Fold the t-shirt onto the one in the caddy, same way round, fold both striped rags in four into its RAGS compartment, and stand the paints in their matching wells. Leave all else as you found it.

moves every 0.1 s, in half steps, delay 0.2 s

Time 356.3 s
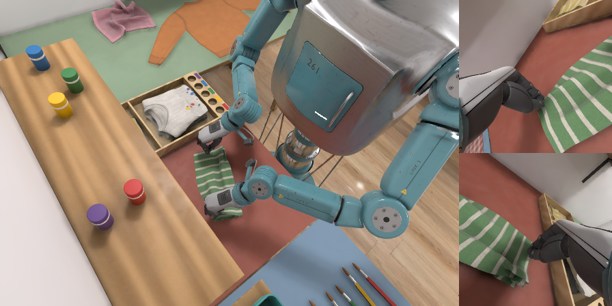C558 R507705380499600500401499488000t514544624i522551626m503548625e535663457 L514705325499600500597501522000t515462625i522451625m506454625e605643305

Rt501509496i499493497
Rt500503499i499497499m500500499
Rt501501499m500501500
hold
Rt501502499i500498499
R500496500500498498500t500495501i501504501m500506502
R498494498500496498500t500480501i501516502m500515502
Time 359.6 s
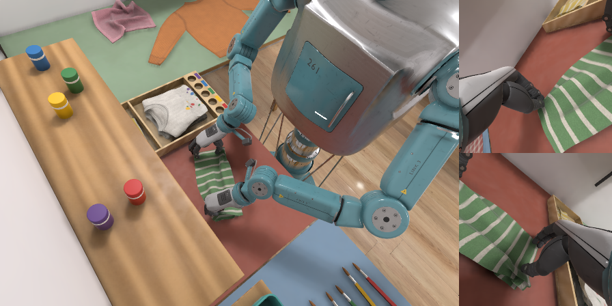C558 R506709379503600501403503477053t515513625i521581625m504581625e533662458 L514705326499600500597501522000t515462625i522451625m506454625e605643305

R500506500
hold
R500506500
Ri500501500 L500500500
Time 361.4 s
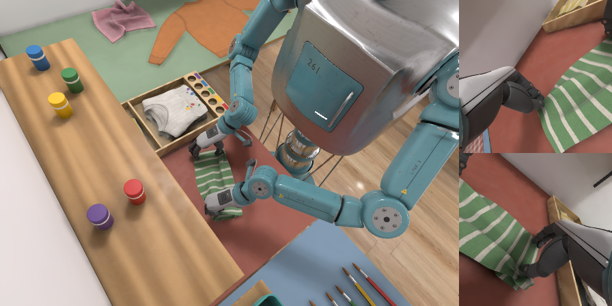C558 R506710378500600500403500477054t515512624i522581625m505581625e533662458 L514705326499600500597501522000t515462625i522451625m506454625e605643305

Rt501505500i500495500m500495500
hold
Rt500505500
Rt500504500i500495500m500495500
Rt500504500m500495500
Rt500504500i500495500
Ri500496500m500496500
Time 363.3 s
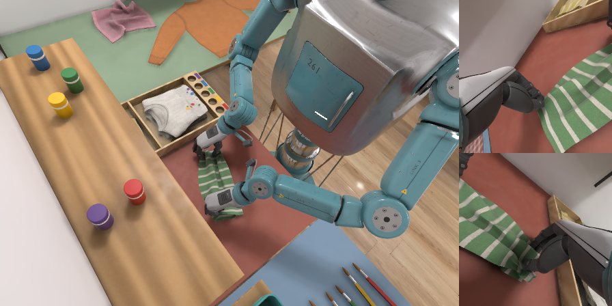C558 R506710378501600500403501477022t515524624i521562625m505560625e533662458 L514705326499600500597501522000t515462625i522451625m506454625e605643305

Rt500506500i500496500m500496500
Rt500506500i500496500m500496500
Rt500506500i500496500m500495500
Rt500507500i500495500m500495500
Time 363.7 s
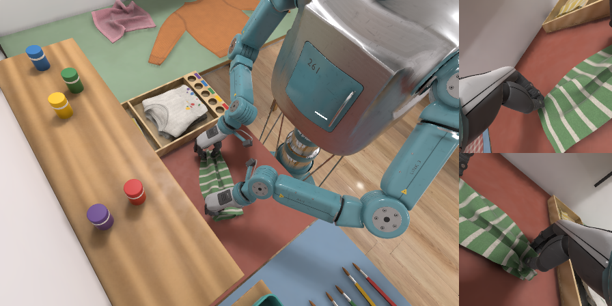C558 R506710378501600500403501477013t515529625i521558625m505556625e533662458 L514705326499600500597501522000t515462625i522451625m506454625e605643305

Rt501505500i500495500m500495500
Rt501502500i500495500m500495500
R498508504t501501499i500494499m500495499
Rt501509498i499496499m500497499
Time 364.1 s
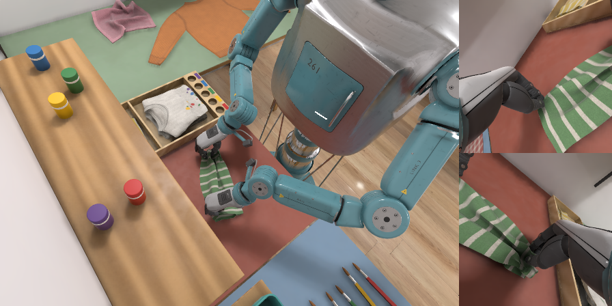C558 R506710378501600500403501477006t515532625i522553626m504552626e533662458 L514705326499600500597501522000t515462625i522451625m506454625e605643305

R500508502t502521494i498491496m500495497
Rt503531489i498485493m500492495
R500506502t503533486i498482491m501490494
hold
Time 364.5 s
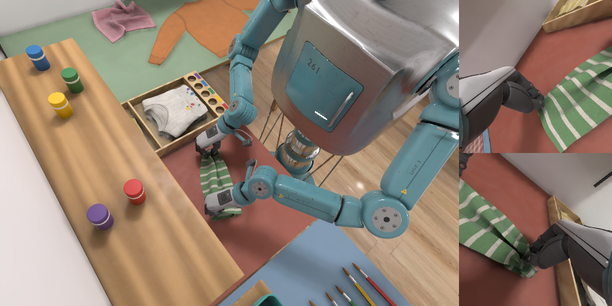C558 R506710378501600500403501477001t515533625i521549625m504549626e533662458 L514705326499600500597501522000t515462625i522451625m506454625e605643305

hold
hold
R500508500
hold
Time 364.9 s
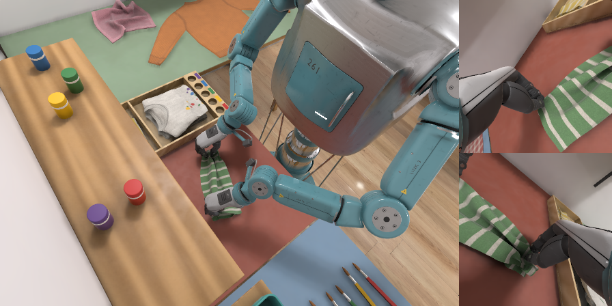C558 R506710378501600500403501477000t516535625i521550625m508550626e533662458 L514705326499600500597501522000t515462625i522451625m506454625e605643305

hold
R500506502
hold
hold
hold
R500508500
hold
hold
R500506502
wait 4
R500508500
hold
hold
hold
Re486496500
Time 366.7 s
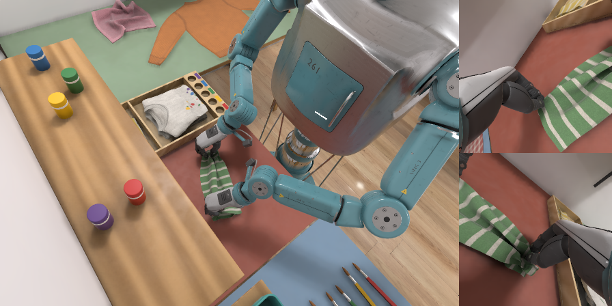C558 R506710378501600500403501477000t516535625i521550625m508550626e533662458 L514705326499600500597501522000t515462625i522451625m506454625e605643305

Re456482501
Re432470497
Re426464493
Re430460487
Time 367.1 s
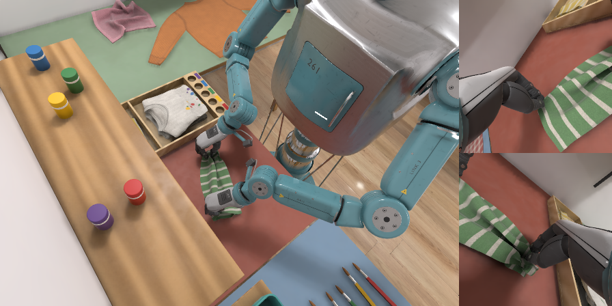C558 R506710378501600500403501477000t516535625i521550625m508550626e529660458 L514705326499600500597501522000t515462625i522451625m506454625e605643305

Re434458483
R500508502e438456477
Re441454473
Re445452469
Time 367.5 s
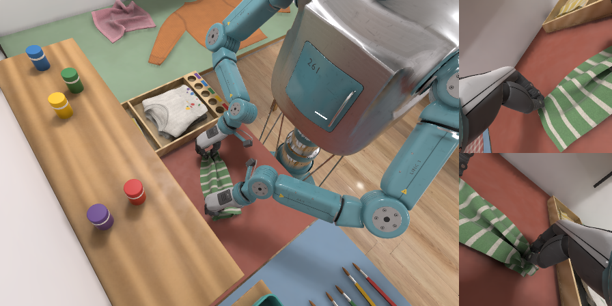C558 R506710378501600500403501477000t516535625i521550625m508550626e514652455 L514705326499600500597501522000t515462625i522451625m506454625e605643305

Re451452467
Re455450463
Re459448457
Re465448453
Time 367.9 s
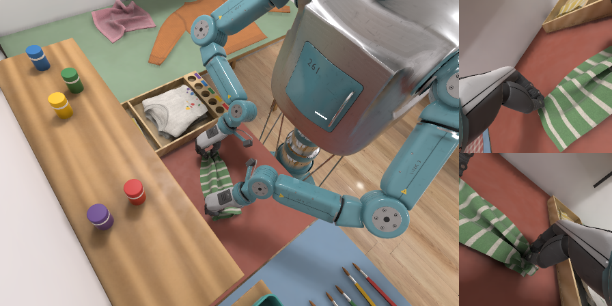C558 R506710378501600500403501477000t516535625i521550625m508550626e502642449 L514705326499600500597501522000t515462625i522451625m506454625e605643305

R502508502e471448451
Re475446446
Re481444442
R500504502e487450446 L500498500
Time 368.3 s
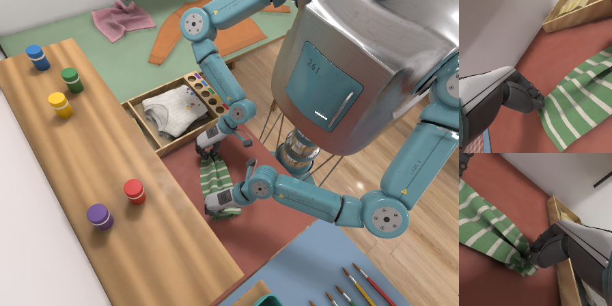C558 R506710378501600499403501477000t516535625i521550625m508550626e495631440 L514705326499600500597501522000t515462625i522451625m506454625e605643305

R500496504e491466468 L500494500
R502486504e494480488 L500486500
R502472502 L500476500
R502460500 L502470500
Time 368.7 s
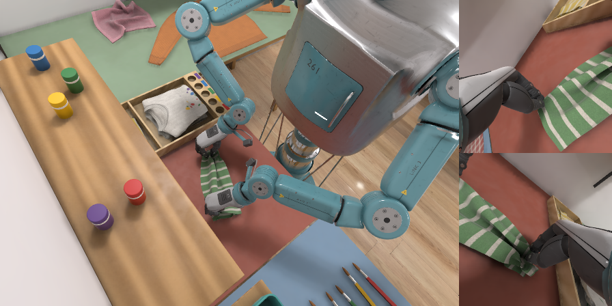C558 R506709379501600500403501477000t516535625i521550625m508550626e491621430 L514704326499600500597501522000t515462625i522451625m506454625e605643304

R504454500502500502500 L504466500500500498500
R506452500 L504464502
R506450500500500500500e492472500 L506462502500498498500
R506450500500500498500e490468502 L508458502502498496500
